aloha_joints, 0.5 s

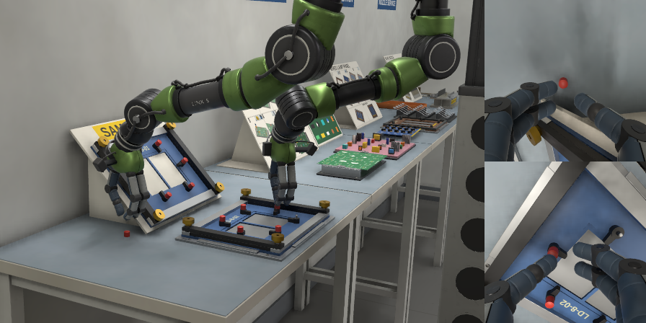R joints -43 -10 87 -41 -79 -83, 348 -66 50, 0 0 -100, -70 71 0, 17, tips 0 -17 145, 12 17 147, -12 17 147. L joints 1 12 62 15 -36 158, 587 213 52, 0 0 -100, 98 -22 0, 18, tips 0 18 145, 12 -17 147, -12 -17 147. Torso joints 825. Base. Camera -228 1308 468, 43 -88 -22, -89 -45 3
[0.016, 0.213, 1.089, 0.255, -0.631, 2.755, 0.14, 0.000, 0.018, 0.145, 0.012, -0.017, 0.147, -0.012, -0.017, 0.147, -0.755, -0.176, 1.526, -0.713, -1.380, -1.444, 0.13, 0.000, -0.017, 0.145, 0.012, 0.017, 0.147, -0.012, 0.017, 0.147, 0.825, 0.000, 0.000, 0.000]

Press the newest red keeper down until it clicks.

[0.016, 0.215, 1.085, 0.256, -0.630, 2.754, 0.14, 0.000, 0.018, 0.145, 0.012, -0.016, 0.147, -0.012, -0.016, 0.146, -0.761, -0.160, 1.466, -0.716, -1.352, -1.412, 0.13, 0.000, -0.018, 0.145, 0.012, 0.016, 0.147, -0.012, 0.017, 0.146, 0.825, 0.000, 0.000, 0.000]
